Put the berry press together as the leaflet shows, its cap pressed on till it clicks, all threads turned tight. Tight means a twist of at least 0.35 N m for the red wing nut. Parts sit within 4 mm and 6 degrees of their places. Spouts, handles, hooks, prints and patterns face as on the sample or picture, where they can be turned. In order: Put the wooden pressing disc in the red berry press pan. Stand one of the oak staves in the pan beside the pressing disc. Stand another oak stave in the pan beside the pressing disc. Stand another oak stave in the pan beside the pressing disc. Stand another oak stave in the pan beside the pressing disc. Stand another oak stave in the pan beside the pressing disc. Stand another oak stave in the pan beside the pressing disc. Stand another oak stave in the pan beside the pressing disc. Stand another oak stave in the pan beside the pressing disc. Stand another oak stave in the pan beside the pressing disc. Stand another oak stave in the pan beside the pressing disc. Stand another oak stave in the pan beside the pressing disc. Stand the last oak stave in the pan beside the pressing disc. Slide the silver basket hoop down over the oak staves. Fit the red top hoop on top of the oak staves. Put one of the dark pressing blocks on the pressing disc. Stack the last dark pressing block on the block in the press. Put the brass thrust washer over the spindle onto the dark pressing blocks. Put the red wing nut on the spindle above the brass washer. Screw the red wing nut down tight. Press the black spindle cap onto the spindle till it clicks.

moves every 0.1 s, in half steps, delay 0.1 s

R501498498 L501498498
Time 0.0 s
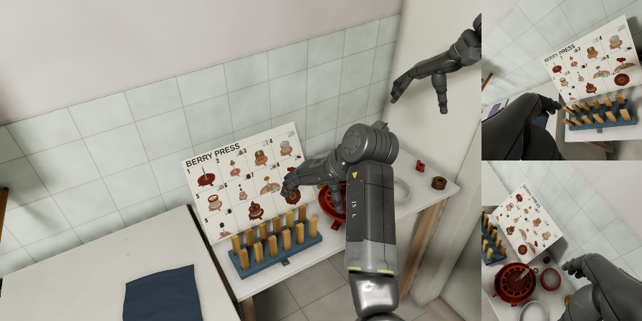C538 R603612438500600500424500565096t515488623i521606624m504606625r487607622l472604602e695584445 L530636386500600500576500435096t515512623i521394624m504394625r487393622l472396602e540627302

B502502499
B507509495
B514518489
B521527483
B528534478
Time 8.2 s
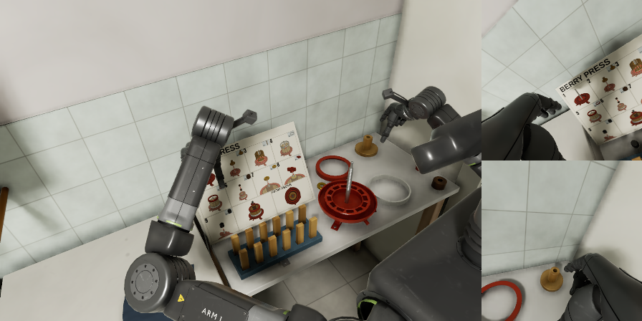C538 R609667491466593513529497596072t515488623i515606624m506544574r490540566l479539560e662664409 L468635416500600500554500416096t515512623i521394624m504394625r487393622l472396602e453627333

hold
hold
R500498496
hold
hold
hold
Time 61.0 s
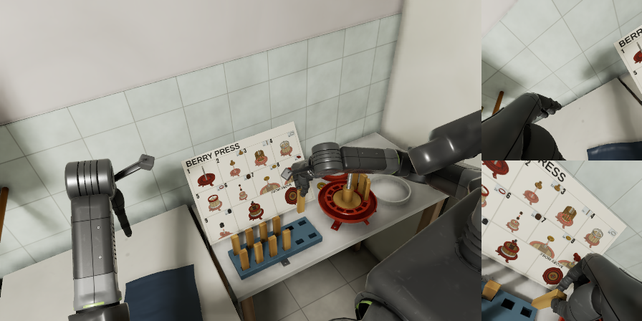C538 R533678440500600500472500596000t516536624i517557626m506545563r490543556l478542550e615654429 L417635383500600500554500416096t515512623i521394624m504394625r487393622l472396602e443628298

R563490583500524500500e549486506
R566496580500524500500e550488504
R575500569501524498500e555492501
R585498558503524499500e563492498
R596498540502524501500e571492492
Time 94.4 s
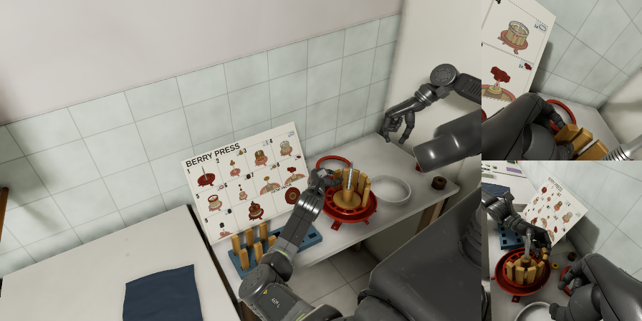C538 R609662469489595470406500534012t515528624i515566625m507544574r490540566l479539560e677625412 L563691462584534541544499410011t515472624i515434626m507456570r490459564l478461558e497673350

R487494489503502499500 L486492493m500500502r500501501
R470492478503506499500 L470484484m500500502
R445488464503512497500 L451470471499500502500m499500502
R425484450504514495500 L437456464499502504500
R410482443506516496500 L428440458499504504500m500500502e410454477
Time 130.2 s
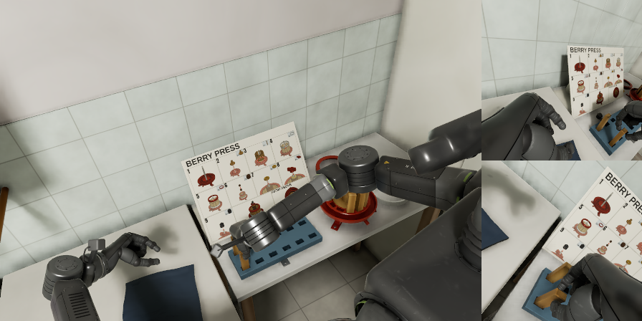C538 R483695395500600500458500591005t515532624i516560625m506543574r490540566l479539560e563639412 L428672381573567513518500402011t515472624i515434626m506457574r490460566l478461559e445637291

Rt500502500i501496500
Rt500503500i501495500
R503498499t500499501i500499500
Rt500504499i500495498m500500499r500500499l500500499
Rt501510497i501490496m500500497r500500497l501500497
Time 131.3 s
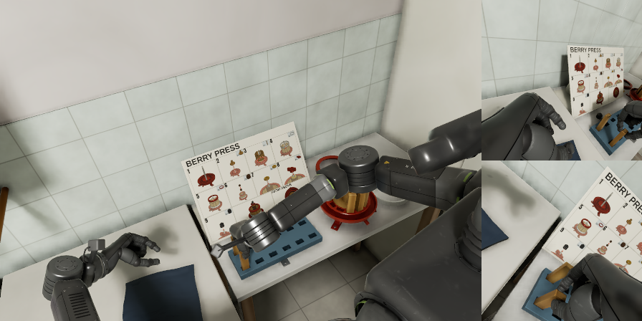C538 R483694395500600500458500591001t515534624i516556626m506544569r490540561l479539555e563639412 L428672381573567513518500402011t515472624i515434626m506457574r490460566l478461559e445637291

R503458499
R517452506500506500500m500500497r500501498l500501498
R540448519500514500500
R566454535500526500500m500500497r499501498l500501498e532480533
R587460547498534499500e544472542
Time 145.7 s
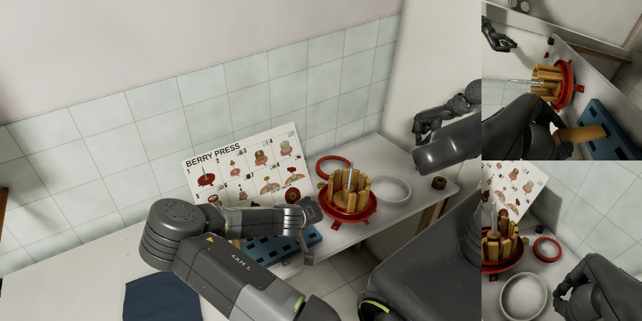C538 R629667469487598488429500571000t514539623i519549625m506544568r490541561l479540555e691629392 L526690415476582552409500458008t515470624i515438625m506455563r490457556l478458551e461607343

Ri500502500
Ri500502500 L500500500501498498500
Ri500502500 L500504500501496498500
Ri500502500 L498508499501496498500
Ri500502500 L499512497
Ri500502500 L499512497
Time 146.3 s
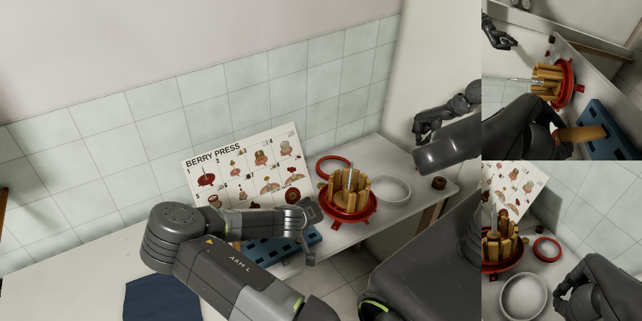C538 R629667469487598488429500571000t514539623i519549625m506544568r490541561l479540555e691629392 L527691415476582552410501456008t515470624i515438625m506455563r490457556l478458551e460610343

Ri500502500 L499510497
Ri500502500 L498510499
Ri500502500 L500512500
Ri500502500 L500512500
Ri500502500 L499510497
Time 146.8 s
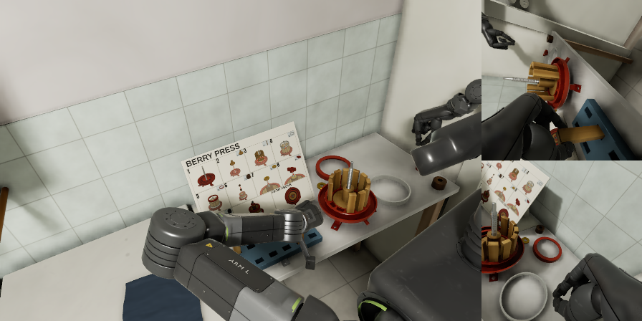C538 R629667469487598488429500571000t514539623i519549625m506544568r490541561l479540555e691629392 L527694415476582552410501456008t515470624i515438625m506455563r490457556l478458551e460613344

Ri500502500 L499510497
Ri500502500 L499510497
Ri500502500 L498510499
Ri500502500 L498498499
Ri500502500
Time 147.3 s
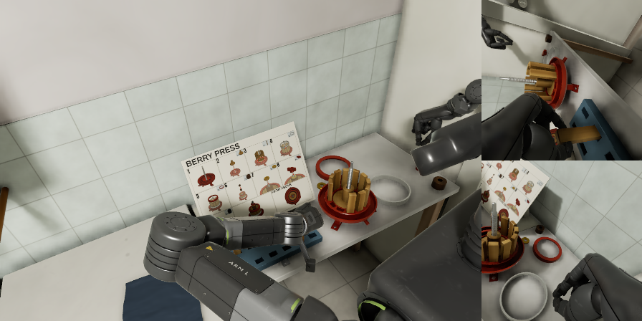C538 R629667469487598488429500571000t514539623i519549625m506544568r490541561l479540555e691629392 L527696415476582552410501456008t514470624i515438625m506455563r490457556l478458551e460615344

Ri500502500
Ri500502500
Ri500502500
Ri500502500
Ri500502500 Lt502488497i502512496
Ri500502500 Lt501495499i501505499
Ri500502500 Lt500501500i500499500
Ri500502500 L499498497t500501500
Ri500502500 Lt500502500i500498500
Ri500502500 Lt500502500i500498500
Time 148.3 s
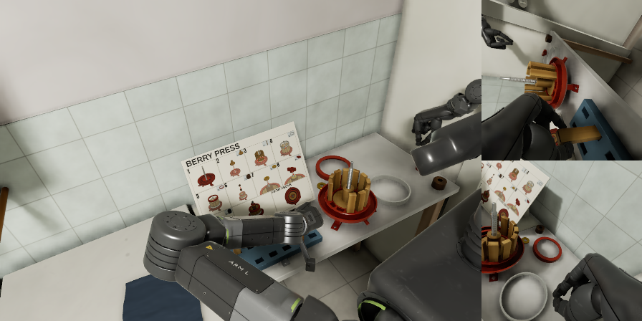C538 R629667469487598488429500571000t514539623i519549625m506544568r490541561l479540555e691629392 L527696415476582552410501456011t515472624i515437626m506455563r490457556l478458551e460615344

Ri500502500 Lt500504500i499495500m500500501
Ri500502500 Lt500505500i499493500m500500502r500501502l500501501
Ri500502500 Li500495500m500501507r500502506l501502505
Ri500502500 Lm500500506r500502504l501502507
Ri500502500 Lm500500506r500501507l501502505
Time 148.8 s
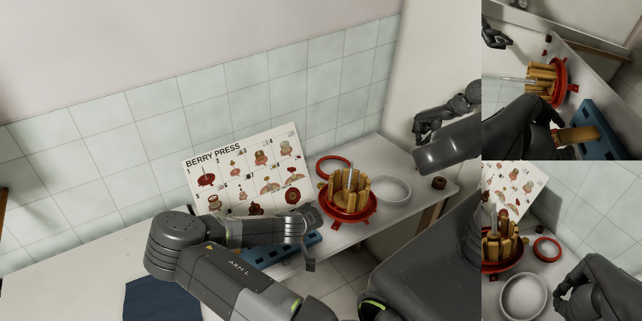C538 R629667469487598488429500571000t514539623i519549625m506544568r490541561l479540555e691629392 L527696415476582552410501456019t514477624i515430626m506456567r490459559l478460554e460615344

Ri500502500 Lm500500502l500500503
Ri500502500 Lm500500502r500501504l500500502
Ri500502500 Lt501500500m500500502r500500502
Ri500502500
Ri500502500 Lm500500502l501500501
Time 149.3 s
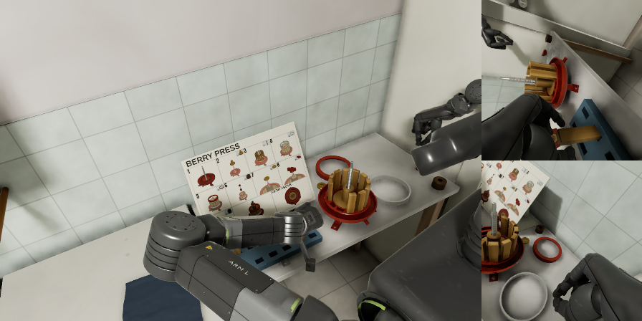C538 R629667469487598488429500571000t514539623i519549625m506544568r490541561l479540555e691629392 L527696415476582552410501456020t515477624i515429626m507456572r490460565l478460559e460615344

Ri500502500 L498498499m500500502
Ri500502500 L498488499l501501501
Ri500502500 L498474499
Ri500502500 L498452499501496498500
Ri500502500 L499438497500492496500
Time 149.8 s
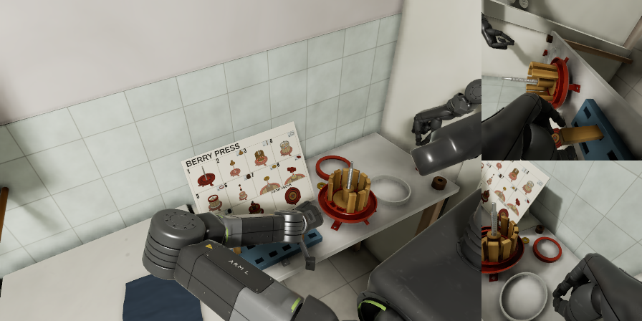C538 R629667469487598488429500571000t514539623i519549625m506544568r490541561l479540555e691629392 L527693415476582552410501456020t515477624i515429626m507456574r490459566l479461560e460611343

Ri500502500 L498448499497480490500
Ri500502500 L497474501494470487500
L497496501495464485500
L497502501495462485500e501530509
L499502502496462483500
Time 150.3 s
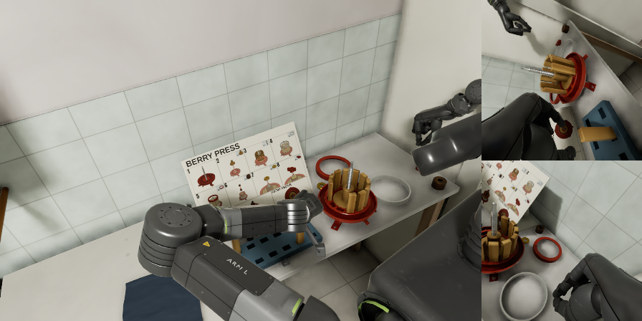C538 R629667469487598488429500571000t514539623i519549625m506544568r490541561l479540555e691629392 L526685415473586543422507437020t515477624i515429626m507456574r490459566l479461560e459611342

L499502502496462483500
L499502502495462485500
L498502499493462485500
L497502501493462485500e510518514
L497502501496462483500
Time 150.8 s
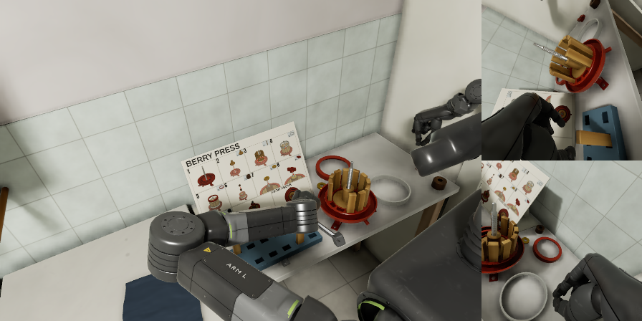C538 R629667469487598488429500571000t514539623i519549625m506544568r490541561l479540555e691630392 L526686415473592529449512415020t515477624i515429626m507456574r490459566l479461560e461618345

L499504502496462483500
L497502501495462485500
L497502501493462485500e516512519
L497502501493462485500
L497502501495462485500
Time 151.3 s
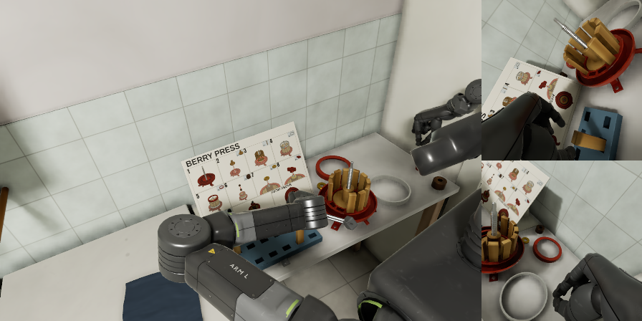C538 R629667469487598488429500571000t514539623i519549625m506544568r490541561l479540555e691629392 L526687415479596516482513403020t515477624i515429626m507456574r490459566l479461560e463622348

L496502499496460483500
L496504500496462483500
L498504499493462485500
L497502501493462485500e519508518
L497504501493462485500
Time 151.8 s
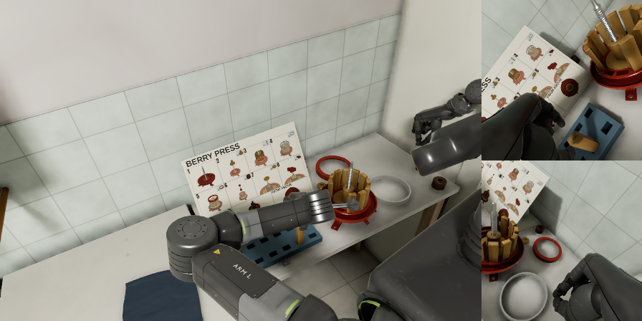C538 R629667469487598488429500571000t514539623i519549625m506544568r490541561l479540555e691629392 L526688415489599506516508402020t515477624i515429626m507456574r490459566l479461560e466627351

L496508500495464485500
L496518499496468488500t500499500i500503499
L497526497497478490500t500495500i500506499
L498528499
L498520499t500496500i500504500
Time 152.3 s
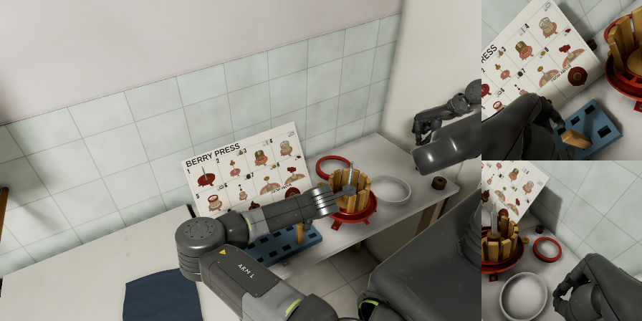C538 R629667469487598488429500571000t514539623i519549625m506544568r490541561l479540555e691629392 L526693415499600500542501409015t515475624i515433625m507456574r490459566l479461560e468633352

L501508498500500500500t500496500i500503500
Lt500496500i500503500
Lt500496500i500503500
L498498499t500496500i500503500
Lt499496500i500503500
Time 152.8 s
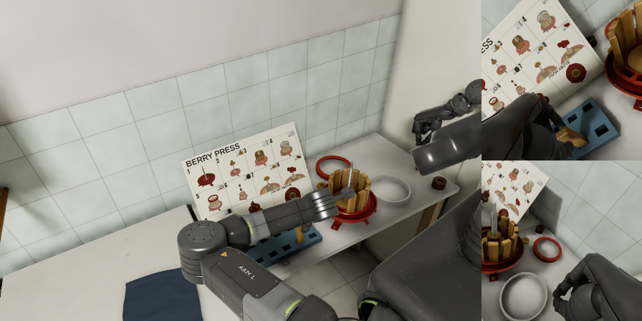C538 R629667469487598488429500571000t514539623i519549625m506544568r490541561l479540555e691629392 L526695415500600500542500409007t515469624i516438625m507456574r490459566l479461560e469633352

Lt499496500i500504500
Lt500496500
Lt500496500i500504500
Lt501497499i501503499
Lt501492497i501508497m500500498r500500498l500499498
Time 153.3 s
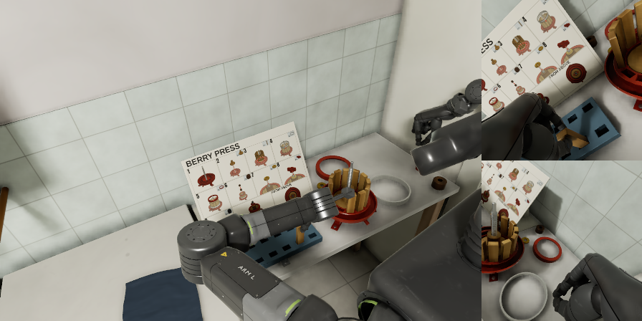C538 R629667469487598488429500571000t514539623i519549625m506544568r490541561l479540555e691629392 L526695415499600500542500409001t515465625i516441626m507456574r490459566l479461560e469633352

Ri500502500 L499496497t501487495i502513495m500500497r500500497l500500497
L499486497m500500497l501500497
L498472499t501487496i502513496m500500497r500500497l501500497
L498460499m500500497r500500497
L502454501500504500500m500500497l500500498
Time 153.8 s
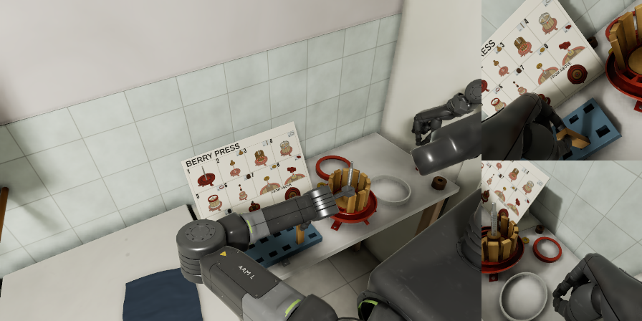C538 R629667469487598488429500571000t514539623i519549625m506544568r490541561l479540555e691629392 L526691415500600500542500409000t515464624i516442625m507456570r490460562l479461556e468631352

L513450505500512500500m500500497r500500497l500500498e502466507
L523454513500522500500e508466512
L533460519500532500500m500500497r500499497l500499498e510470512
L538468525500538500500
L541474526500540500500m500500497r500499498l500499498
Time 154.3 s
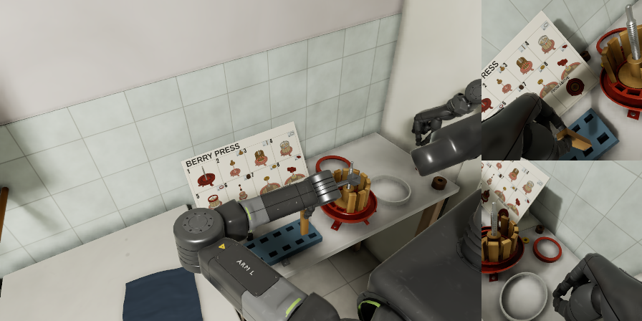C538 R629667469487598488429500571000t514539623i519549625m506544568r490541561l479540555e691630392 L531681418499600500526500403000t515464624i516442625m507456566r490459558l479460553e469624354

L543482527501540498500
L546488526501540498500
L545492528501540498500m500499499r500499499l500499499
L547494528500540500500
L547496528500538500500e528496521
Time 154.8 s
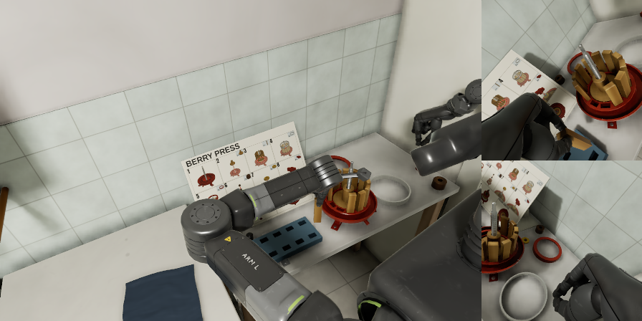C538 R629667469487598488429500571000t514539623i519549625m506544568r490541561l479540555e691630392 L543677426500600500491500400000t515464624i516442625m507455563r490458556l478459551e474623358

L549498529501538498500e530496522
L546498530501540498500
L547498528501540498500
L547496528500538500500
L544500525500536500500
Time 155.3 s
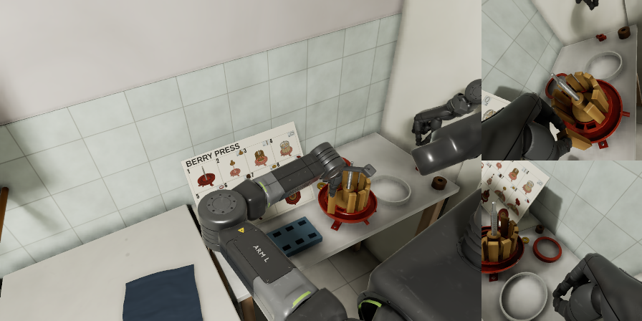C538 R629667469488598488429500571000t514539623i519549625m506544568r490541561l479540555e691629392 L555677434500600500458500409001t515464624i516442625m507455563r490458556l478458551e483624364

L535504520503530499500
L519512511503518499500
L507516505500508500500
L501512498500502500500
hold
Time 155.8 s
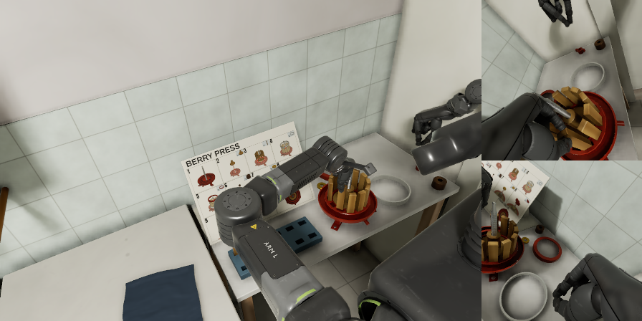C538 R629667469487598488429500571000t514539623i519549625m506544568r490541561l479540555e691629392 L562680438500600500442500418001t515464624i516442625m507455563r490458556l478458551e487627367

L499498497
hold
hold
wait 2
L498498499503498499500
L498498499503498497500
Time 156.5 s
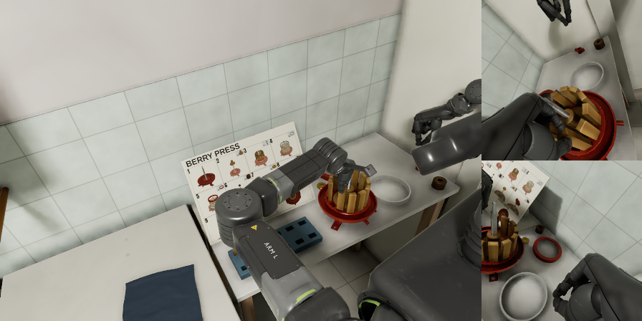C538 R629667469487598488429500571000t514539623i519549625m506544568r490541561l479540555e691629392 L562680438500600501443501418001t515464624i516442625m507455563r490458556l478458551e487627367

L498498499503498497500
L498498499503498497500
L499500497
L499502497
Ri500502500 L499506497
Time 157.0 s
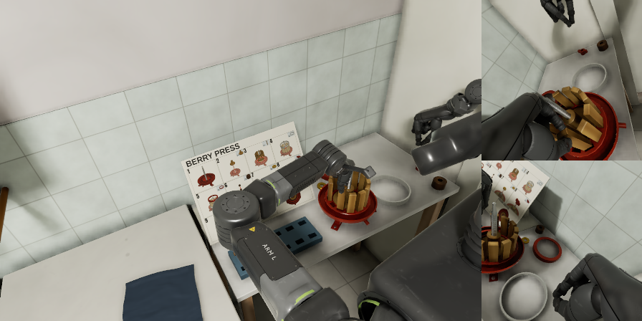C538 R629667469487598488429500571000t514539623i519549625m506544568r490541561l479540555e691629392 L562681438502600503444503417001t515464624i516442625m507455563r490458556l478458551e486628366

L499510497
L499510497
L499510497
L499510497
L499512497
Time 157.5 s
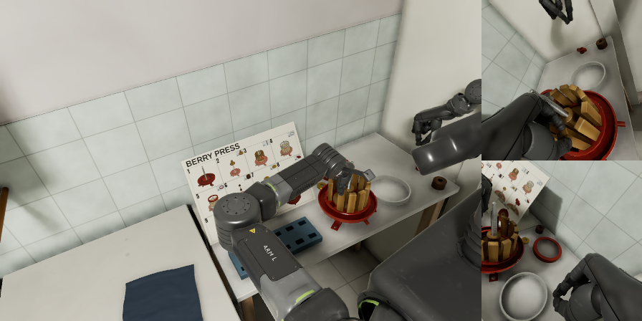C538 R629667469487598488429500571000t514539623i519549625m506544568r490541561l479540555e691629392 L562684438502600503444503417001t515464624i516442625m507455563r490458556l478458551e486630366

L498510499e504518500
L498510499e506522500
L499508497e506520500
L499504497
hold
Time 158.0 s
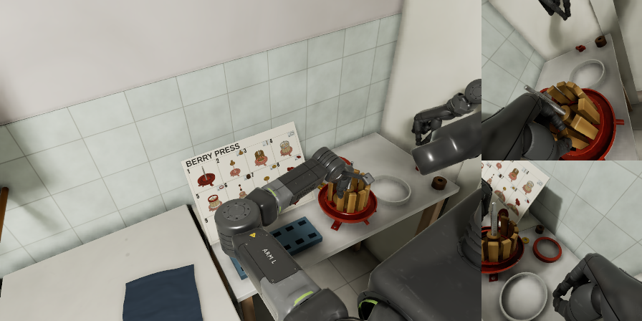C538 R629667469487598488429500571000t514539623i519549625m506544568r490541561l479540555e691629392 L562686438502600502444503417001t515464624i516442625m507455563r490458556l478458551e487634365

hold
Lt502488496i502512495r499499500
L498500499t501494498i501506498r500499500
Lt500501500i500499500r500501500
Lr500501500
L499496497t500501500i500498500
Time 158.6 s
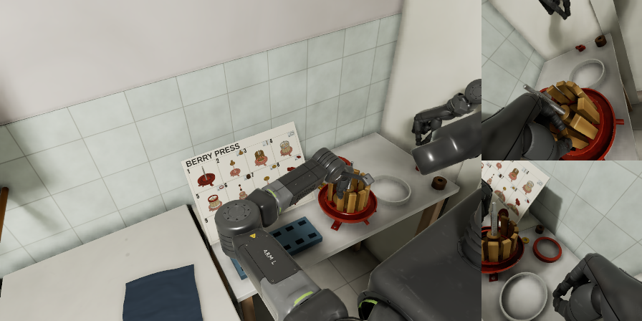C538 R629667469487598488429500571000t514539623i519549625m506544568r490541561l479540555e691629392 L562687438502600503444503417003t515466624i516441625m507455563r490458556l478458551e487634365

L499486497t500502500i500498500
L497472497500498500500t500503500i499497500
L483454494500494500500t500505500i499495500m500500503r500501502l500501501
L463446486500488500500m500502507r500501506l501502505
L431460474500478500500m500503506r500501505l500501504
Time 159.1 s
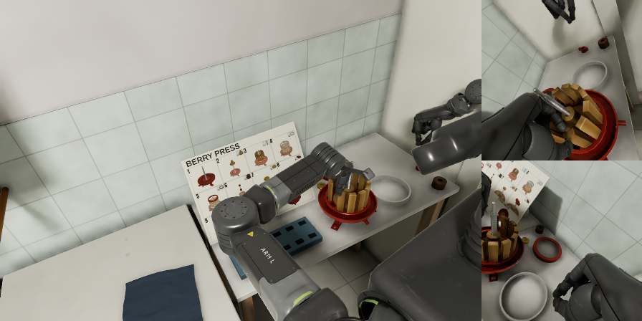C538 R629667469487598488429500571000t514539623i519549625m506544568r490541561l479540555e691629392 L559679437502600503447503415010t515470624i515436625m507455566r490459558l478460552e484630364

L406482465498470499500m499501506l501501506
L393496462498464499500m499499504r500500502e428490447
L390498463497464501500r500500502l501501504
L391500461497464501500m500500502r500500502l500500502
L391500461497464501500m500500502r500500502
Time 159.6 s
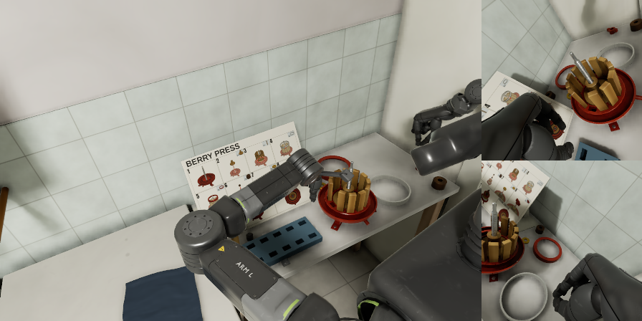C538 R629667469487598488429500571000t514539623i519549625m506544568r490541561l479540555e691629392 L533677428501600502474502403011t515471624i515434625m506456573r490460563l479461559e466628351

L393500462497464501500r500500502
L393500462497464501500m500500501r500500502e451496437
L393504462498464499500e456494436
L390506463500464500500e460496436
L390512463499462502500e466500438
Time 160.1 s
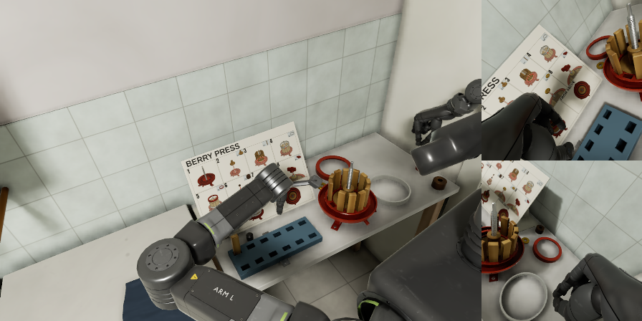C538 R629667469487598488429500571000t514539623i519549625m506544568r490541561l479540555e691629392 L506678419501600501506501400011t515471624i515434625m506456574r490460566l478461559e453627334

L394518463497464501500
L396532463497462501500
L404544466497464501500
L421554472497470501500
L437556479500476500500t500498500i500503500
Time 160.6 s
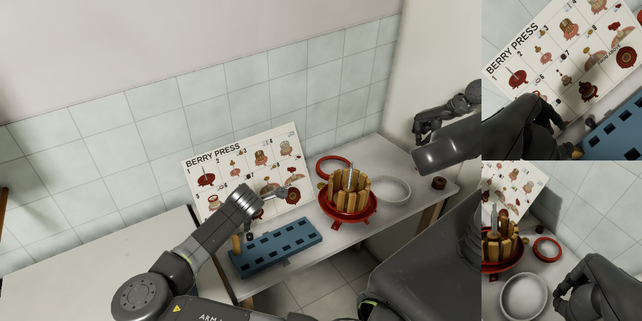C538 R629667469487598488429500571000t514539623i519549625m506544568r490541561l479540555e691629392 L481687410500600500536500407011t515471624i515434625m506457574r490460566l478461559e448632320

Rt500503499i500502500 L464550487500486500500t500496500i500505500e499518487
L488536493t500496500i500505500
L498518499t501496500i501506500
Lt501496500i501506500
Lt500496500i501506500
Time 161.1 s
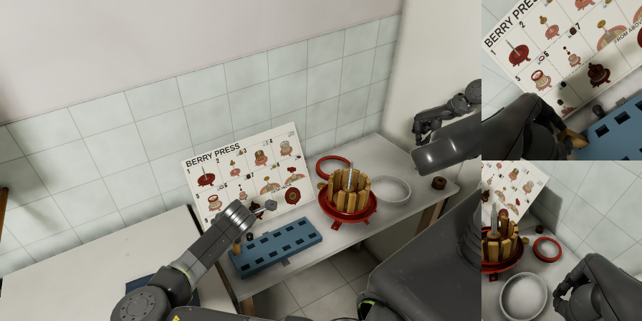C538 R629667469487598488429500571000t513538623i519549625m506544568r490541561l479540555e691629392 L477695409500600500542500409002t515466624i516441626m506457574r490460566l478461559e448635318

Ri500502500 Lt500499500i500503499
Rt500504499i500502500 Lt500493498i501508497m500500499r500500499l501500499
Ri500502500 Lt501488496i502512495m500500497r500500497l501500497
Ri500502500 Lt501485495i502513495
Ri500502500 Lt502485495i503514495m500500497r500500497
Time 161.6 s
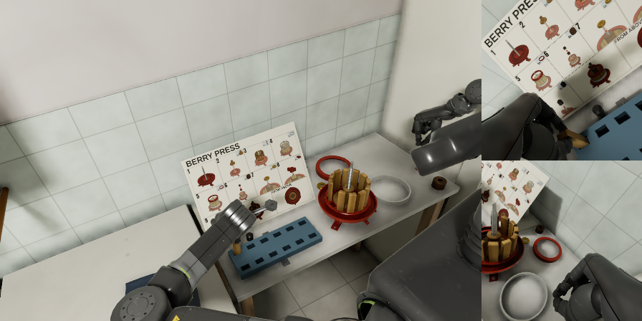C538 R629667469487598488429500571000t513539623i519549625m506544568r490541561l479540555e691629392 L477695409500600500542500409000t515465624i516444625m506456572r490460563l479461557e448635318

Ri500502500 Lm500500497r500500497l500500498
Ri500502500 Li502514495m500500497l500500498
Ri500502500 Lm500500497r500500497l500499498
Ri500502500 L499492497m500500497r500500497l501499498
Ri500502500 L499482497
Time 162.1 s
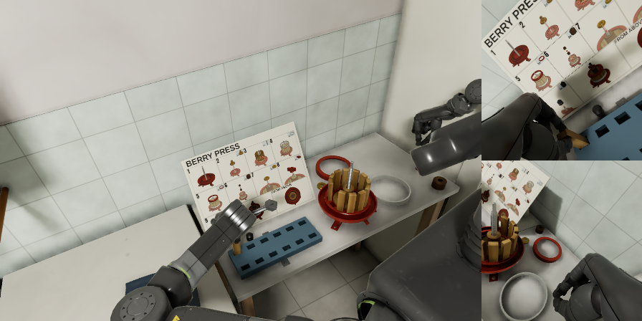C538 R629667469487598488429500571000t513539623i519549625m506544568r490541561l479540555e691629392 L477695409500600500542500409000t515465624i516443626m506456567r490460559l479460554e448635318

Ri500502500 L499470497m500500497r500499498l500499498
Ri500502500 L498460499
Ri500502500 L507454503500504500500m500500497r500499498l500499498
Ri500502500 L524454509500514500500
Rt501504499i500502500 L543460516500524500500
